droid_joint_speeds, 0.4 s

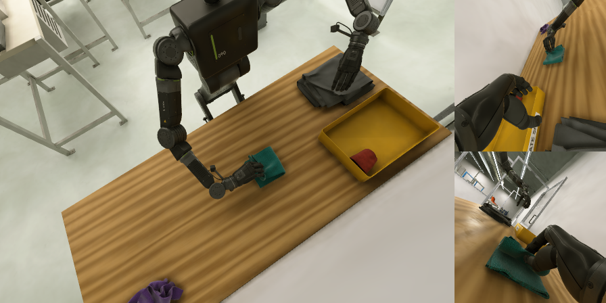R joints 30 32 -39 57 134 -77 -108, 445 -135 851, 4 74 -67, 3 67 74, 2, tips 15 37 124, 20 54 127, 4 54 127, -13 47 122, -28 49 110. L joints 42 90 -56 112 125 -43 -57, 374 328 1012, 11 -18 -98, -52 83 -21, 60, tips 15 -9 124, 21 -84 125, 4 -84 125, -12 -85 122, -27 -87 110. Torso joints 372. Base. Camera 718 -326 1786, -41 11 -91, 53 84 -14

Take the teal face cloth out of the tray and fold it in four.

[0.09, -0.06, -0.02, -0.29, -0.01, -0.24, -0.12, 1.00, 0.000, 0.000, 0.000, 0.000, 0.000, 0.000, 0.000, 0.000, 0.000, 0.000, 0.000, 0.000, 0.000, 0.000, 0.000, 0.00, 0.00, 0.00, 0.00, 0.00, 0.00, 0.00, 0.38, 0.000, 0.000, 0.000, 0.000, 0.000, 0.000, 0.000, 0.000, 0.000, 0.000, 0.000, 0.000, 0.000, 0.000, 0.000, 0.000, 0.000, 0.000, 0.000]
